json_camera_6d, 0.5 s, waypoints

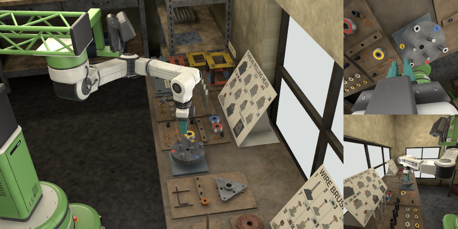R 54 62 1689, 5 81 58, -18 58 -79, 18. Base. Camera 1962, -5 -81 -58
{"arm": {"position": [0.054, 0.062, 1.689], "rotation": [0.983, 0.061, -0.174, -0.177, 0.581, -0.795], "gripper": 0.018}, "base": [0.000, 0.000, 0.000]}

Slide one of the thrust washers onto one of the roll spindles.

{"arm": {"position": [0.030, 0.087, 1.779], "rotation": [0.983, 0.063, -0.173, -0.177, 0.581, -0.795], "gripper": 0.035}, "base": [0.000, 0.000, -0.001]}
